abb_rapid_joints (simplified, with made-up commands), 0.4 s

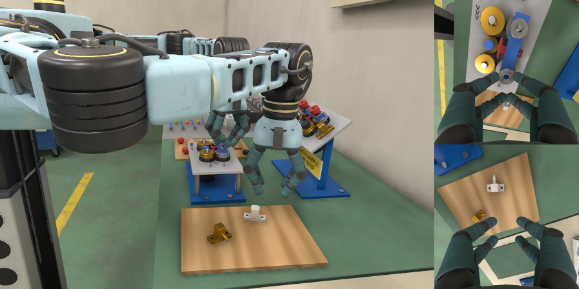R joints 81 59 -78 97 86 -94 59, 496 -290 136, 1 1 -100, 94 -35 0, 31, tips 19 -23 131, 19 24 131, -19 23 131, -19 -23 131. L joints 90 4 -89 80 90 -91 -89, 453 -59 142, 0 0 -100, 96 26 0, 20, tips 19 17 130, 19 -18 131, -19 -7 127, -19 6 126. Torso joints 727. Base. Camera 308 -759 392, 16 93 -34, 99 -16 3
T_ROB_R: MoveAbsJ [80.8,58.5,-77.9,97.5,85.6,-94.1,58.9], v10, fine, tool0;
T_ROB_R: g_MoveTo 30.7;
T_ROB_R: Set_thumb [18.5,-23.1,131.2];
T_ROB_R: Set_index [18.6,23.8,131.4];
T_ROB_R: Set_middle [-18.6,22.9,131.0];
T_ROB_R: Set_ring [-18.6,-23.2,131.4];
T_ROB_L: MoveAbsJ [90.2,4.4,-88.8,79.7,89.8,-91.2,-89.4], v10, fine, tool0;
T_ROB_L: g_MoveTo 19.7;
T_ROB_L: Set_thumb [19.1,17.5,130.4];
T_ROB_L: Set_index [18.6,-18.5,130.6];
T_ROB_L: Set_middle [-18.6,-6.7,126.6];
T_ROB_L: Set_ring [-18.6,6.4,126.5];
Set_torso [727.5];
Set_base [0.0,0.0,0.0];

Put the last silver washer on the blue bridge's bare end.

T_ROB_R: g_MoveTo 30.5;
T_ROB_R: Set_thumb [18.4,-23.8,131.3];
T_ROB_R: Set_index [18.6,24.2,132.1];
T_ROB_R: Set_middle [-18.6,22.9,130.9];
T_ROB_R: Set_ring [-18.6,-23.3,131.3];
T_ROB_L: MoveAbsJ [89.5,4.5,-89.3,80.2,89.2,-90.5,-89.1], v20, fine, tool0;
T_ROB_L: g_MoveTo 4.8;
T_ROB_L: Set_thumb [19.0,7.8,127.4];
T_ROB_L: Set_index [18.6,-2.2,124.5];
T_ROB_L: Set_middle [-18.6,-3.1,125.0];
T_ROB_L: Set_ring [-18.6,3.0,125.1];
Set_base [-0.2,-0.1,0.0];
